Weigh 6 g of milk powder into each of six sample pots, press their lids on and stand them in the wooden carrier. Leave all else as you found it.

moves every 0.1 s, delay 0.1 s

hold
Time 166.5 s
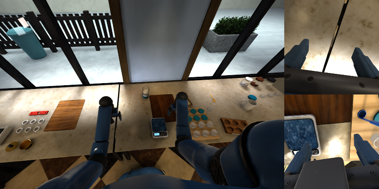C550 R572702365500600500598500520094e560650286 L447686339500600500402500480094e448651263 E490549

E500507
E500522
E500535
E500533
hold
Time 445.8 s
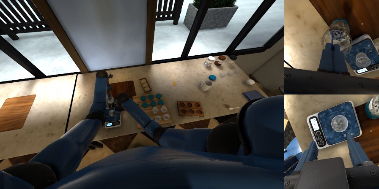C558 R447695327458591499497500600066e531649273 L423691370484599504580515441006e442633289 E490557

L498513498497500499500
L497508497495500500500
L499498495493500503500
L500488494492500504500
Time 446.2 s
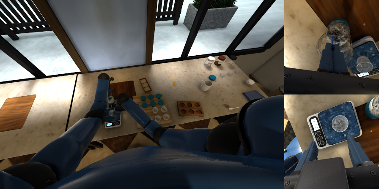C558 R447695328458591499497500600066e531649274 L423700370484599501579514441006e442631292 E490557

L499479497494500501500
L496475500497500497500
L496477501504500494500
L497482500512500492500
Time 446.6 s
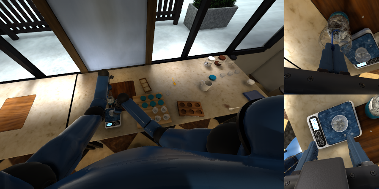C558 R447695327457590499497500600066e531649274 L422692369482598492579509440006e441628294 E490557

L496486495515500490500
L495488493516499489500
L493491492515500489500
L493494491515500489500
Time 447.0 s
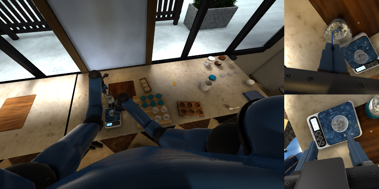C558 R447695327458591499497500600066e531649274 L421686368494599510580510442006e439638282 E490557

L493495491515500489500
L493496491514500489500
L493496491513500489500
L494494493512500491500
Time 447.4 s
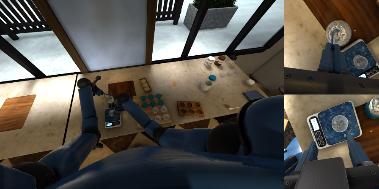C558 R447695327457591499497500600066e531649274 L418683364510594532582510444006e436645269 E490557

L499481498503500498500
L504470502494500505500
L508469498490500507500
L510477489491500507500
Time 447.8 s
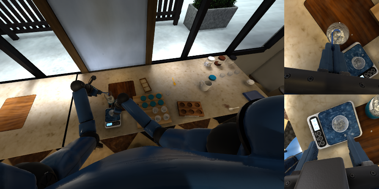C558 R447695328458591499497500600066e531649274 L417675362516590540583510445006e435646268 E490557

L512488476493500505500
L513499465495500503500
L512509461
L511518463
